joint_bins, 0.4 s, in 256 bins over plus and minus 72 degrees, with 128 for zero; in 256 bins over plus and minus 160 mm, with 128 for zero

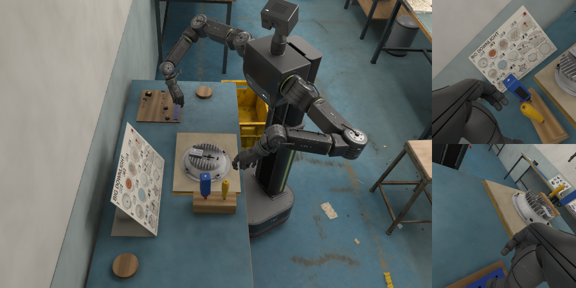R joints 63 80 -94 99 124 -56 -97, 366 -349 71, 0 0 -100, -7 100 0, 24, tips 13 14 104, 13 65 105, 5 37 62, -8 34 55, -18 32 50. L joints 120 95 -112 128 87 -61 10, 417 330 290, 0 0 -100, -91 42 0, 53, tips 13 -7 104, 20 -72 105, 5 -72 105, -9 -34 55, -18 -32 50. Torso joints 788. Base. Camera 1035 1028 1410, -38 -56 -74, -86 51 5

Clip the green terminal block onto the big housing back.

118 136 129 106 150 126 107 77 128 128 128 128 128 128 128 128 128 128 128 128 128 128 128 128 128 128 128 128 128 128 167 128 128 128 128 128 128 128 128 128 128 128 128 128 128 128 128 128 128 128
